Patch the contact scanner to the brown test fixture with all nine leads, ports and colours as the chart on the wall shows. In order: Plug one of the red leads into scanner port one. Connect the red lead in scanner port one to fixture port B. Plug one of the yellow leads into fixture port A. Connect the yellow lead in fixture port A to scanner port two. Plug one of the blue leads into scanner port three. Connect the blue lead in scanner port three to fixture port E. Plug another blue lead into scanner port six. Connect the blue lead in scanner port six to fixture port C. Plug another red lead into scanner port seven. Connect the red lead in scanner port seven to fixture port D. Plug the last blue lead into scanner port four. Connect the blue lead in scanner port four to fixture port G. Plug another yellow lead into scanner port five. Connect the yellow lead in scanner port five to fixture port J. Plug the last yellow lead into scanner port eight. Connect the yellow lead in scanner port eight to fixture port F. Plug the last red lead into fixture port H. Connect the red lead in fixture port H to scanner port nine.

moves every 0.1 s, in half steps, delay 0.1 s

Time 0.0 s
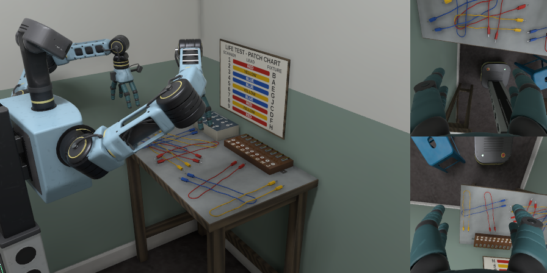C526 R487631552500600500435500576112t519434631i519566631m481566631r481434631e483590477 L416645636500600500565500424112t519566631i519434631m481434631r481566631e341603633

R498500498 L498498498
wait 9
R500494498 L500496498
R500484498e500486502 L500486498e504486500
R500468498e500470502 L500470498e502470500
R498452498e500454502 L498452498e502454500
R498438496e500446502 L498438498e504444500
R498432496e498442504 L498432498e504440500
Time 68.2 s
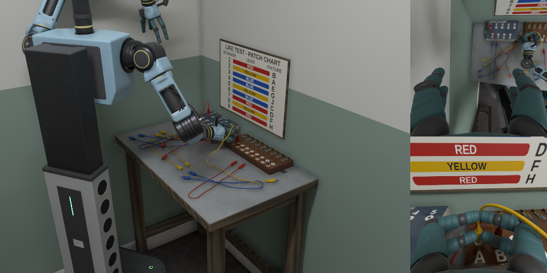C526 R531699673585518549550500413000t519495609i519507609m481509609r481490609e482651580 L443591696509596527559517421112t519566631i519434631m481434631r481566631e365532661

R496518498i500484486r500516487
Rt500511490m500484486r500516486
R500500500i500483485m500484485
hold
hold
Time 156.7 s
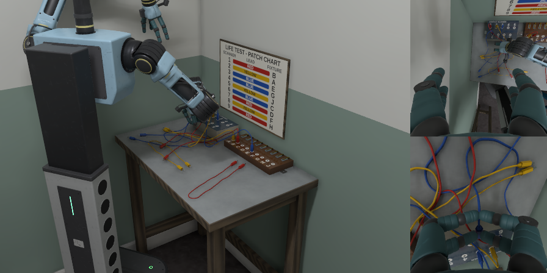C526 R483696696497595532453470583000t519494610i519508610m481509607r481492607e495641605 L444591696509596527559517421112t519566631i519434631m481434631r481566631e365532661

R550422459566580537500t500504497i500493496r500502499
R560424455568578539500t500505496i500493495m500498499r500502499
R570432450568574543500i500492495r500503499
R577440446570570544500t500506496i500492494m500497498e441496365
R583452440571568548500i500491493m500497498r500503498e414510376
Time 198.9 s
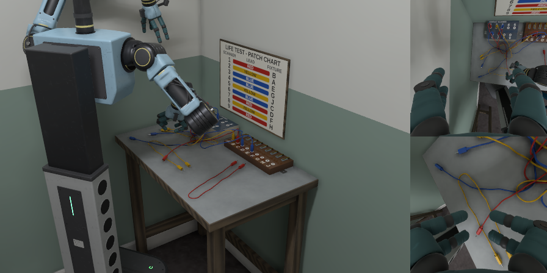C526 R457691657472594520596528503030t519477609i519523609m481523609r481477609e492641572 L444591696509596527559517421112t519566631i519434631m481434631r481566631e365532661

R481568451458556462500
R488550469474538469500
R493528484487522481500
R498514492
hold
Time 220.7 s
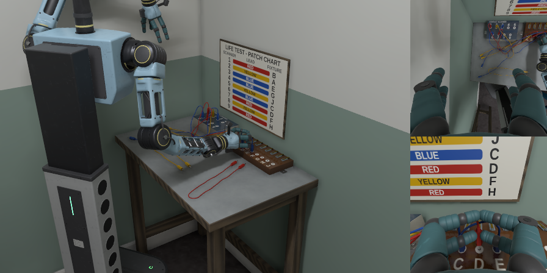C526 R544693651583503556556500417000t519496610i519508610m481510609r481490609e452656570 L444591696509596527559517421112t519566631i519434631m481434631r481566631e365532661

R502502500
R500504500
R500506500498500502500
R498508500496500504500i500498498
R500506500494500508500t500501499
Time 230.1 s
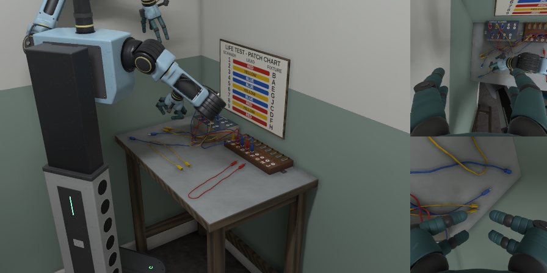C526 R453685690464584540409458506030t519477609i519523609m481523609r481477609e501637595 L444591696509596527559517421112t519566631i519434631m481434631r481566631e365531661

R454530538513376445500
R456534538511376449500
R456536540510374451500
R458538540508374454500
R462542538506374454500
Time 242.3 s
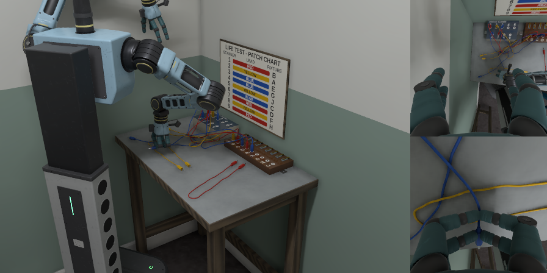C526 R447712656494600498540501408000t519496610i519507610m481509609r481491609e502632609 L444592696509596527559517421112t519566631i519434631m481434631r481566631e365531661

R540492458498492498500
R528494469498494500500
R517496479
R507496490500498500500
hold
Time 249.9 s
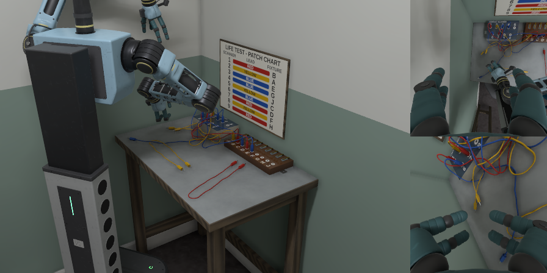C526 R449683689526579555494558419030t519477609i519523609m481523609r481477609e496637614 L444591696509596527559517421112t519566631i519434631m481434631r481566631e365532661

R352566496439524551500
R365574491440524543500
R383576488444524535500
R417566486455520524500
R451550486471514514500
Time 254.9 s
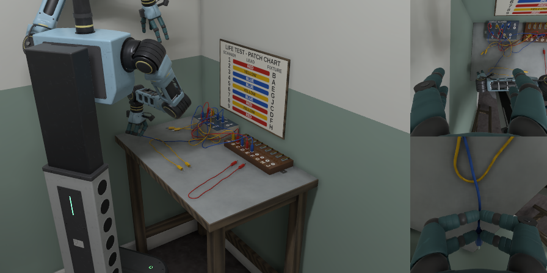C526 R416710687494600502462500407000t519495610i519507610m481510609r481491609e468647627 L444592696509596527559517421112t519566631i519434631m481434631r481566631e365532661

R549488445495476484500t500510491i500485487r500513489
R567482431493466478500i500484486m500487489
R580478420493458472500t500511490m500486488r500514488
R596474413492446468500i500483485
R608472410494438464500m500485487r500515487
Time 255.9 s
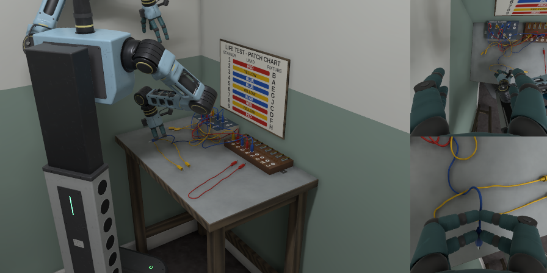C526 R451701660530595510526502403000t519496610i519507610m481509609r481491609e496637612 L444592696509596527559517421112t519566631i519434631m481434631r481566631e365532661

R633460429521448449500m500483484r500517484
R633458431525458449500
R635456431531466448500
R633454433533474448500i500481482
R631454433536480450500
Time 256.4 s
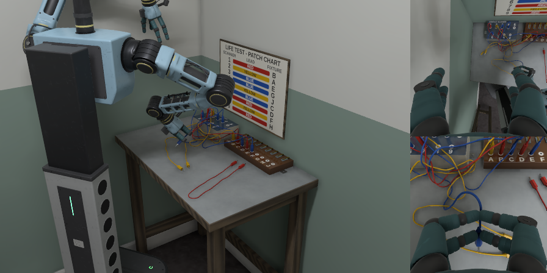C526 R478693647552577538558501419000t519496610i519507610m481509609r481491609e512621593 L444592696509596527559517421112t519566631i519434631m481434631r481566631e365532661

R627456437536486452500
R623458440536492454500
R619460446534496458500
R616462450532500462500
R612464456528502467500
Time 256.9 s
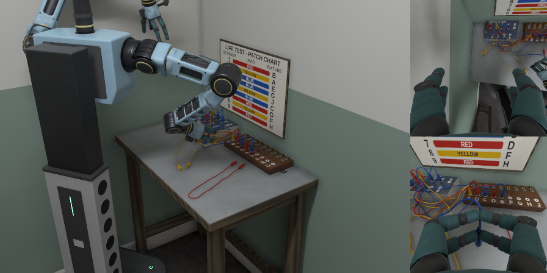C526 R505684635567546558566500425000t519496610i519507610m481509609r481491609e514606575 L444592696509596527559517421112t519566631i519434631m481434631r481566631e365532661

R608466462525504471500
R605470469521506475500
R603476473517508477500
R601484481515508481500
R599492487513510483500
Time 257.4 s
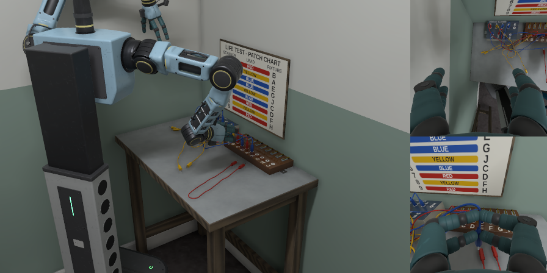C526 R527677628575522562564500423000t519496610i519506610m481509609r481491609e514599569 L444592696509596527559517421112t519566631i519434631m481434631r481566631e365532661

R596502493511510485500
R592512499509512486500
R586526506507512488500
R579536512507512490500
R565546513506512492500
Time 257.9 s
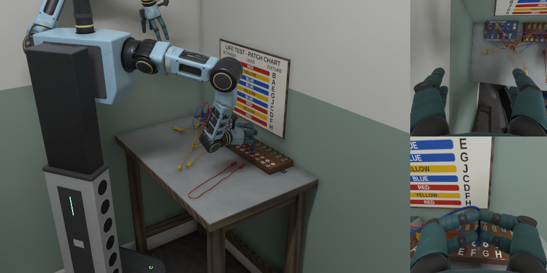C526 R547678627580508559559500419000t519496610i519506610m481509609r481491609e514601572 L444591696509596527559517421112t519566631i519434631m481434631r481566631e364532661

R549550512
R530554506502506498500e494554540
R516552503e494546540
R504544502e494540534
R500534502e493530522
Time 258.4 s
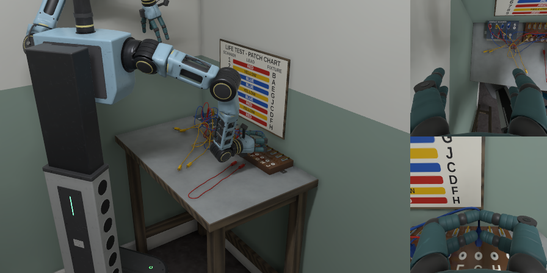C526 R558688629583503555555500417000t519496610i519506610m481509609r481491609e514612579 L444591696509596527559517421112t519566631i519434631m481434631r481566631e364531661

R498520500
hold
hold
R496500498
hold
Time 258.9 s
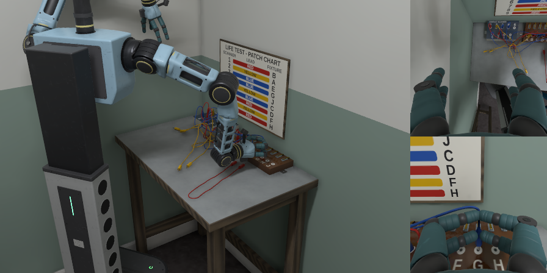C526 R558693629584504555555500416000t519496610i519506610m481509609r481491609e513616582 L444591696509596527559517421112t519566631i519434631m481434631r481566631e364531661

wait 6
R498498502
R500500502
R500504502
R498508500
R498512500
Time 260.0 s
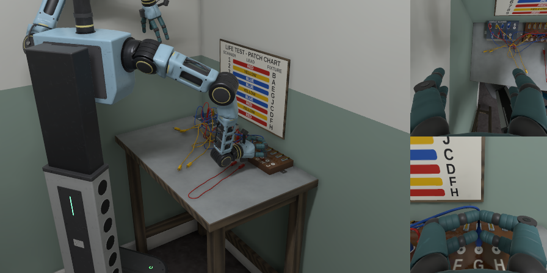C526 R558693630584504555555500416000t519496610i519506610m481509609r481491609e513617582 L444592696509596527559517421112t519566631i519434631m481434631r481566631e364531661

R498514500
R498514500
R496514498
R496516498
R496516498
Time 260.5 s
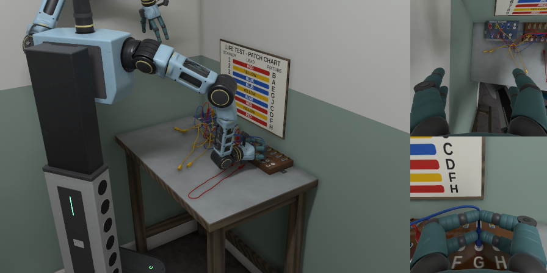C526 R558696630584503555555500416000t519496610i519506610m481509609r481491609e512619584 L444591696509596527559517421112t519566631i519434631m481434631r481566631e365531661

R496516498
R496518498
R498520498
hold
hold
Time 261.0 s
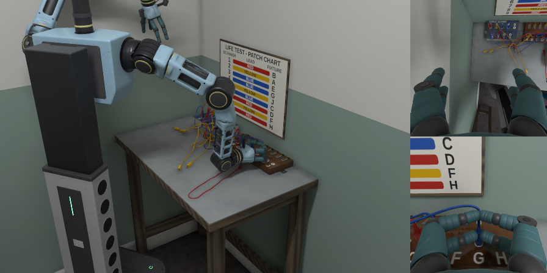C526 R558698630584503555555500416000t519496610i519506610m481509609r481491609e511622585 L443591696509596527559517421112t519566631i519434631m481434631r481566631e365532661

R500500500
hold
R498500500500500500500
hold
hold
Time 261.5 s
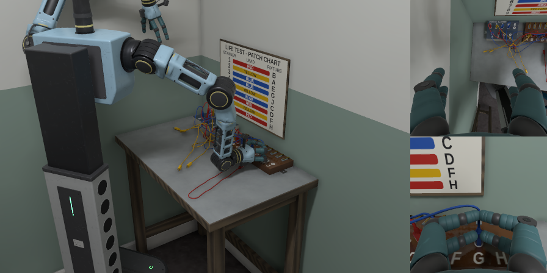C526 R558698630584504554554500416000t519496610i519506610m481509609r481491609e511621585 L444592696509596527559517421112t519566631i519434631m481434631r481566631e365532662

hold
R490498499t500512488i500483483m500484485r500516485
R480492497t500502494i500493491m500493492r500507492
R454480494500500502500t500489498i500508498m500507498r500493498
R424464496502500506500t500485499i500516500m500513500r500486500
R392438501513500511500t500486501i500518502m500514500r500485502
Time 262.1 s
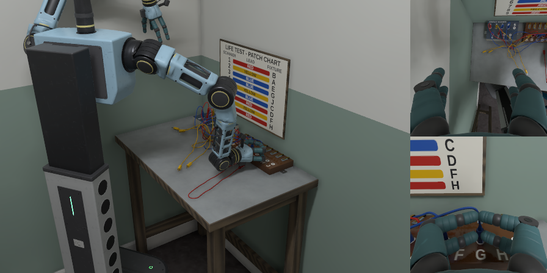C526 R555697629584504554554500416002t519491607i519508607m481511607r481490607e511621584 L444592696509596527559517421112t519566631i519434631m481434631r481566631e365532661

R375416514527502519500t500489501i500512501m500510501
R369406531548502534500m500504501
R370406545567504549500i500502500
R377418554583506566500t500499500
R381434560596508577500
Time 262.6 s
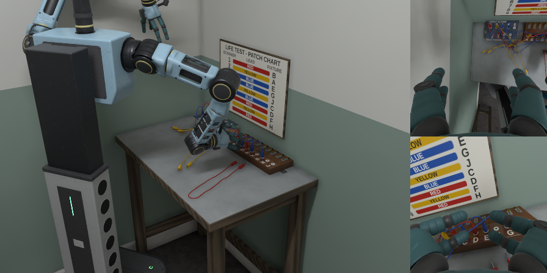C526 R530682634584509554549533419031t519477609i519523609m481523609r481477609e514612578 L444591696509596527559517421112t519566631i519434631m481434631r481566631e365532661

R387458562601510587500
R391480560601512593500
R395498555597516597500e494532530
R396512549593522597500
R398522545589530600500
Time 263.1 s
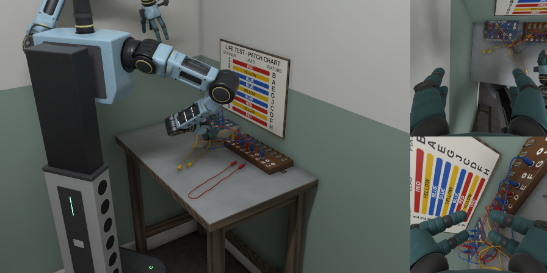C526 R508676646579523557500593462031t519476609i519523609m481523609r481477609e513614580 L444591696509596527559517421112t519566631i519434631m481434631r481566631e365532661

R402530539585536600500
R406534533579544600500
R411538527575552600500
R417538522569562599500
R423538518563568595500
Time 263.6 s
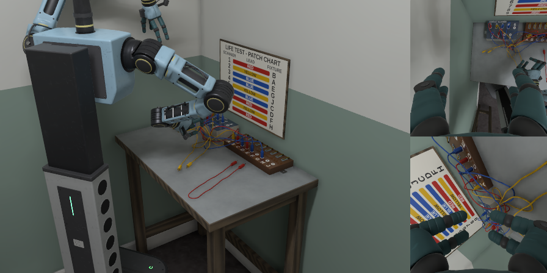C526 R489683653572544554437573525031t519476609i519523609m481523609r481477609e509625587 L444591696509596527559517421112t519566631i519434631m481434631r481566631e365531661

R430536512559576591500e469546514
R438534507553582587500
R446530503548588584500
R454528496544594580500
R464524492540598576500
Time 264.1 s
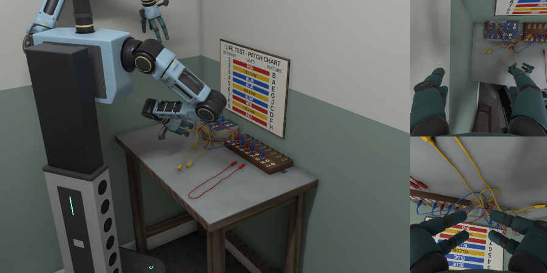C526 R477691655562569538440510580031t519476609i519523609m481523609r481477609e502635589 L444592696509596527559517421112t519566631i519434631m481434631r481566631e365531661

R471520485534604570500
R479516481529608565500
R487514475525612561500
R494514468521614555500e482510467
R500512462515616549500
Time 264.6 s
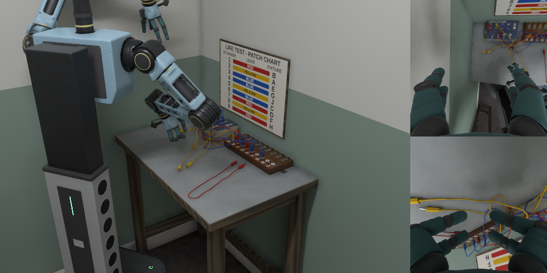C526 R472696651544589515514476596031t519476609i519523609m481523609r481477609e496641585 L444592696509596527559517421112t519566631i519434631m481434631r481566631e365531661

R506510454510620546500
R507510446504622542500
R507512436502624536500
R502514428498626532500
R494520422501624528500
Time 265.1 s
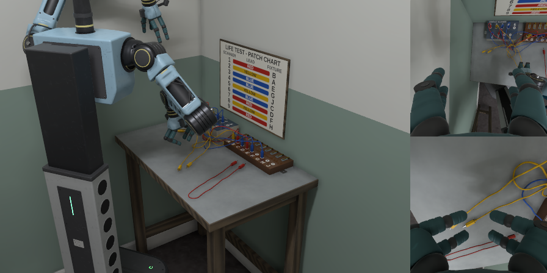C526 R472699640517598494586488549031t519476609i519523609m481523609r481476609e492641575 L444592696509596527559517421112t519566631i519434631m481434631r481566631e365532661

R486526423507620522500
R485528435511596513500
R487524451512568505500e462478428
R492516470510538499500e480482457
hold
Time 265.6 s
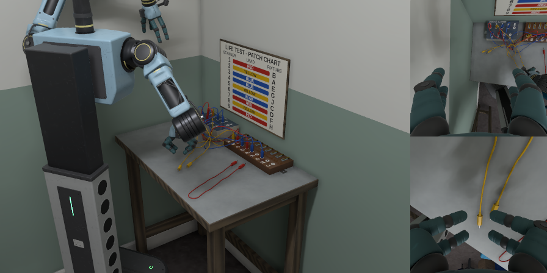C526 R470704627499600494598500482031t519476609i519523609m481523609r481476609e483639557 L444591696509596527559517421112t519566631i519434631m481434631r481566631e365532661

hold
hold
hold
hold
R500524498498500500500t500505500i500495500m500495500r500505500
R504550498496500500500
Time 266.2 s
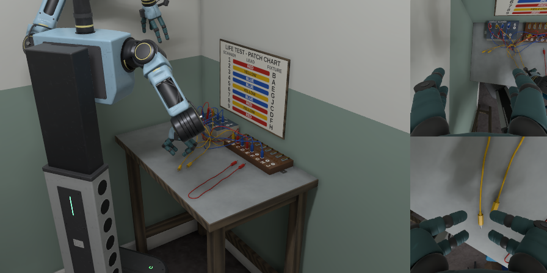C526 R470704626499600496597500477031t519476609i519523609m481523609r481476609e482637554 L444592696509596527559517421112t519566631i519434631m481434631r481566631e365532661

R504566498i500495500m500495500r500505500
R504564498496500500500t500505500i500495500m500495500r500505500
R502548498t500505500i500495500m500495500r500505500
R500534498i500495500m500495500r500505500
Rt500505500i500495500m500495500r500505500
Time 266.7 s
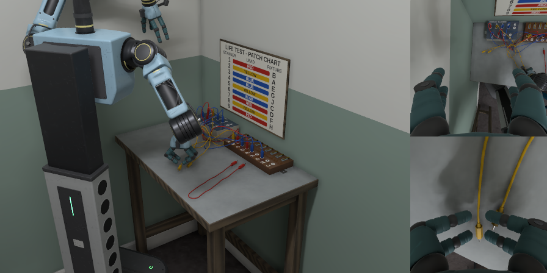C526 R471715626499600493597500477017t519484609i519516609m481516609r481483609e480641557 L444592696509596527559517421112t519566631i519434631m481434631r481566631e365532661

Rt500505500i500495500m500495500r500505500
R498502500t500505500i500495500m500495500r500505500
Rt500505500i500495500m500495500r500505500
Rt500505500i500495500m500500499r500499500
Rt500505500i500495500m500501499r500499499
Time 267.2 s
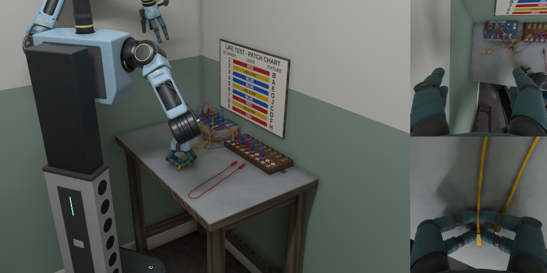C526 R471718626499600493597500477002t519491609i519510609m481510610r481489609e480641557 L444591696509596527559517421112t519566631i519434631m481434631r481566631e365532661

Rt500501499i500498499m500497498r500503498
Rt500501498i500496497m500493497r500507497
Rt500502498
hold
Rt500502499
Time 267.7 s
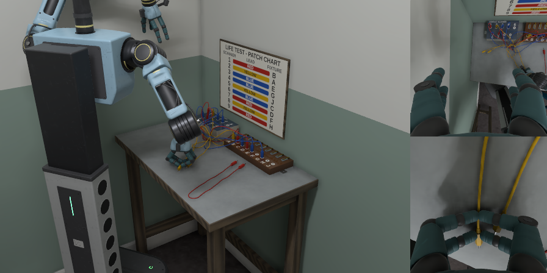C526 R471718626499600493597500477000t519493608i519507609m481509609r481490609e480641557 L444592696509596527559517421112t519566631i519434631m481434631r481566631e365532661

R498498498
R498490498
R498480498
R498464500
R498454500
R498460498
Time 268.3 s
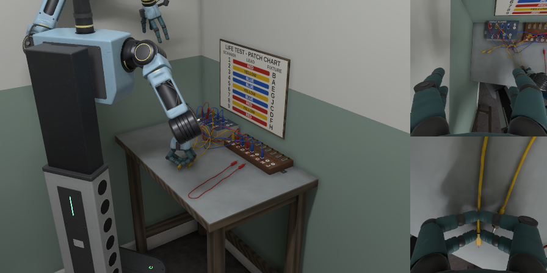C526 R471715626499600493597500477000t519494609i519507609m481509610r481490610e480641556 L444592696509596527559517421112t519566631i519434631m481434631r481566631e365532661

R498476498
hold
hold
hold
R500490502500500504500
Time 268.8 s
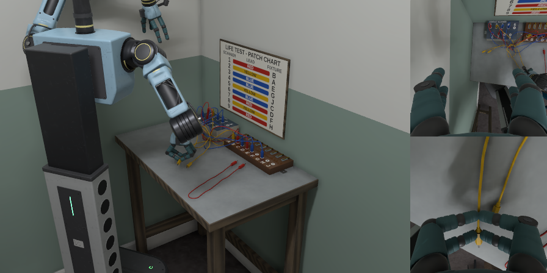C526 R471710626499600493597500477000t519494609i519507609m481509610r481490610e481639556 L444592696509596527559517421112t519566631i519434631m481434631r481566631e365532661

R506476504500500508500
R525450511501502518500
R545424520505502528500e534474498
R568404539520502529500
R585394556535500526500
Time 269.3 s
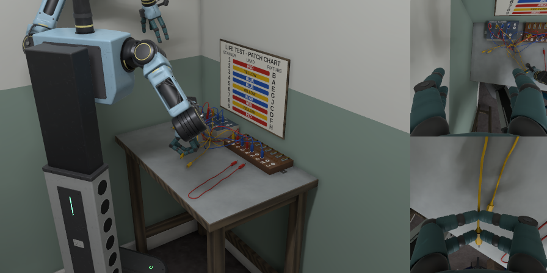C526 R475702628488599495597510476000t519494609i519507609m481509610r481490610e484637555 L444591696509596527559517421112t519566631i519434631m481434631r481566631e365532661

R594394573551500515500
R596398583562498505500
R593408589572500490500
R589420592577502480500
R583434592581506470500
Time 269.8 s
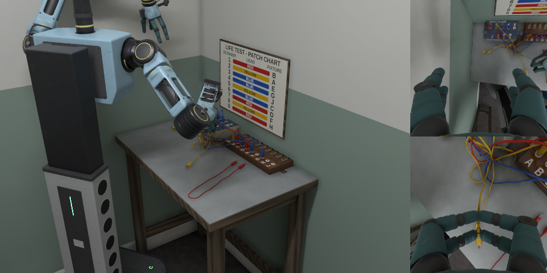C526 R494682645481593531596525484000t519494608i519506608m481509610r481490610e486634554 L444592696509596527559517421112t519566631i519434631m481434631r481566631e365532661

R579448592582512464500
R573464592580518460500
R569474593580524458500
R563486593576530458500
R559494595574538458500t500501500i500499499m500496498r500504498
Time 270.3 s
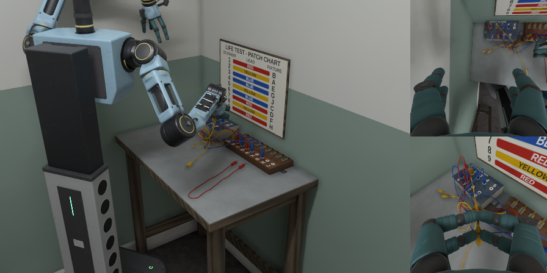C526 R510673665505565576598510485000t519494608i519506608m481509610r481490610e474642554 L444591696509596527559517421112t519566631i519434631m481434631r481566631e365532661

R553504597572544460500
R547512604568550462500
R542526610562554467500t500501499
R534540616553556471500
R520558611539552480500
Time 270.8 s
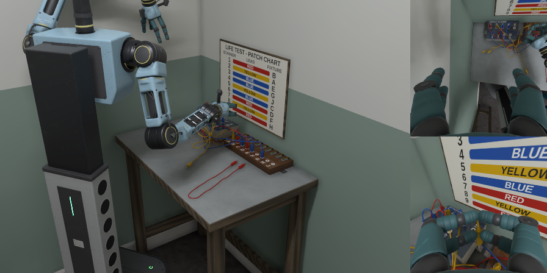C526 R522674686543519588590499457000t519494609i519507609m481509610r481490610e459655570 L444591696509596527559517421112t519566631i519434631m481434631r481566631e365532661

R507570596523544487500
R495564566512532491500
R490548539504520496500t500504497i500493495m500490493r500510493
R491526516i500492494
R494512504t500505496i500492494m500489492r500511492
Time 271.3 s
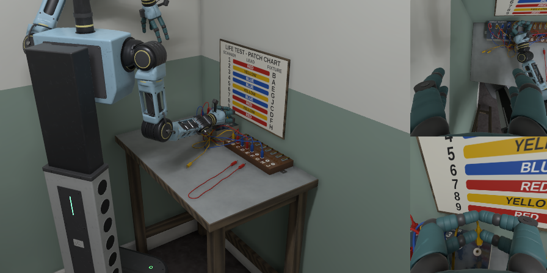C526 R525686701564503577577500436000t519494608i519506608m481509610r481490610e452659596 L444592696509596527559517421112t519566631i519434631m481434631r481566631e365531661

Ri500492494
Rt500505496i500492494m500488491r500512491
Ri500491493m500488490
Rt500506496m500487490r500513490
R496500498i500490492m500487489r500513489
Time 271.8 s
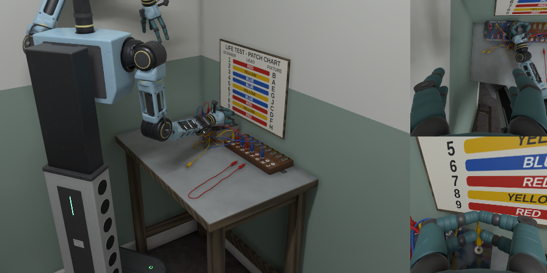C526 R525687701565503576576500435000t519495607i519505608m481509610r481490610e451659598 L444592696509596527559517421112t519566631i519434631m481434631r481566631e365532661

R494502498m500486489r500514489
R494506498t500507495i500489491m500485488r500515488
R496508498
R498510498t500507494i500489490m500484487r500516487
R498512498t500508494i500488490m500484486r500516486
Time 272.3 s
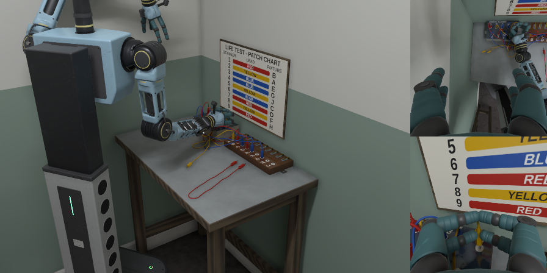C526 R524688701565503576576500435000t519495607i519505608m481509610r481491610e451659598 L444591696509596527559517421112t519566631i519434631m481434631r481566631e365532661

R498516498i500488490m500483486
R498516500t500508494i500487489m500483485r500517485
R498518500t500508493i500487488m500482484
R498516500t500509493i500486488r500518484
R496518498i500486487m500481483r500518483
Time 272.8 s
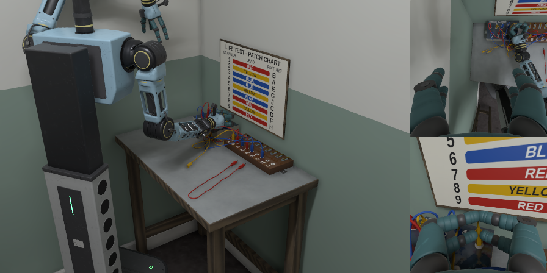C526 R524690701565503576576500435000t519495607i519505607m481509610r481491610e453659598 L444591696509596527559517421112t519566631i519434631m481434631r481566631e365532661

R496520498t500509492m500481482r500519482
R496524498t500510492i500485486
R498524500
R498518500
R500500500500500500500
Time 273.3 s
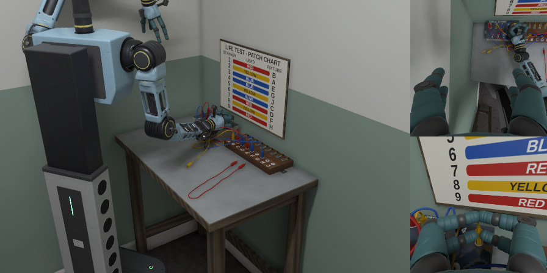C526 R524692701565502576576500435000t519495607i519505607m481509610r481491610e454659599 L443591696509596527559517421112t519566631i519434631m481434631r481566631e365532662

R498500500
hold
hold
R498500498500500500500
hold
hold
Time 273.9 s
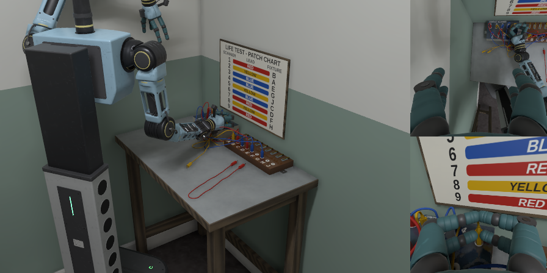C526 R524692701565503576576500435000t519495607i519505607m481509610r481491610e454659599 L444591696509596527559517421112t519566631i519434631m481434631r481566631e365532661

R494500494500500502500t500506494i500489489m500484485r500515485
R487498489t500495499i500502497m500497494r500503494
R475490471500496504500t500486501i500515501m500511498r500489498
R457478448500492506500t500483502i500518502m500514499r500486499
R440454425501484512500m500514501r500484501
R429432409499476516500m500508501r500487501
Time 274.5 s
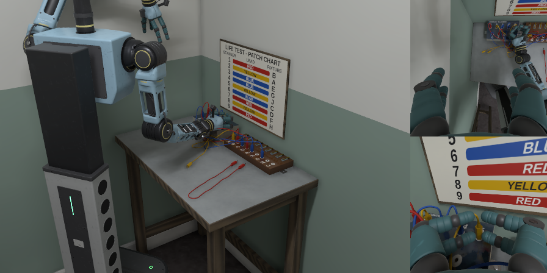C526 R522691698564505577577501436015t519484608i519515608m481515608r481485608e451659594 L444592696509596527559517421112t519566631i519434631m481434631r481566631e365532661

R429418405493464526500r500491500
R433412409486454535500m500501500r500496500
R440420421474448543500r500500501
R444436431466446548500r500501500
R449454435456448550500e582458418
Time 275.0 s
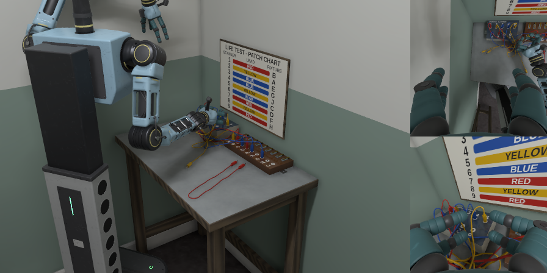C526 R509678680542521588588514455030t519477609i519523609m481523609r481475609e445654567 L444591696509596527559517421112t519566631i519434631m481434631r481566631e365532661

R449472435449452553500
R448490431441458551500r500501500
R450504426434464549500
R450520420428470544500
R450532416422476540500
